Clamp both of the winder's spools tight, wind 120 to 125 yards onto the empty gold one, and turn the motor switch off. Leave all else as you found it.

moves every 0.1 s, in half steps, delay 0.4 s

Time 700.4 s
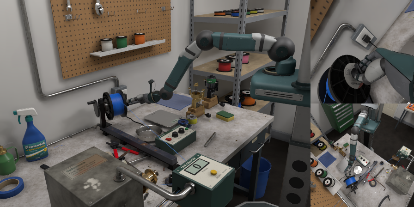C521 R454640617405512470478544587022t515526624i521564626m504563626e559552590

Rt500500501i500502500m500502500
R513500506500502500500t500502500i500499500
R532500514500504500500i500499500
R546502521499506504500
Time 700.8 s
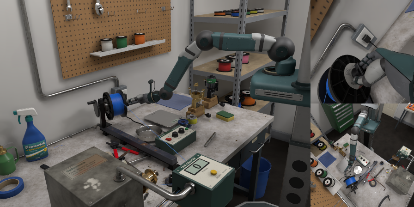C521 R454640617405512470478544587041t515518624i521574625m504574625e559552590

R549504523502506511500
R538506515502504511500
R517504507500502507500
hold
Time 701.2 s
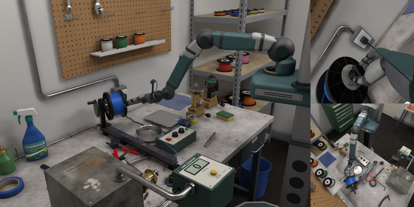C521 R458640619405512472480544588041t515519624i521574625m504575625e560551591

hold
hold
hold
Rt504502501i500504500m500501500
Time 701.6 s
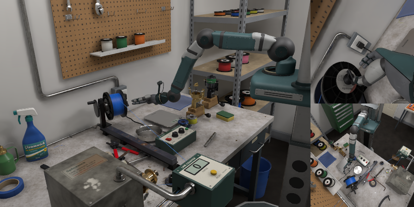C521 R465641622403506475480542588041t515519624i521574625m504575625e561551593

Rt529516498i501520500m500513503
Rt548537486i503541493m500538501
Rt547556468i505556477m500559490
Rt520564456i504543477m500558479
Rt494551462i502525483m500534482
Rt485530477i501509492m500513490
